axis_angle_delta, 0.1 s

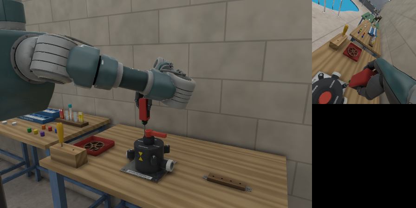R 573 -79 272, 0 -1 -100, 11 99 -1, 37, tips 14 20 124, 21 71 125, 4 73 125, -12 66 122, -28 68 109. Base. Camera -272 -641 538, 84 49 -24, 50 -86 -1

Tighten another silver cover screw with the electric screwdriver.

position: 0.0 0.0 0.2; rotation: 0.01 0.01 1.00 8.5; gripper: 2.2; thumb: 1.2 2.3 -0.6; index: -0.1 -1.1 -0.2; middle: -0.1 -0.9 -0.3; ring: 0.0 0.1 0.0; little: 0.0 0.0 0.0
base: 0.0 0.0 0.0
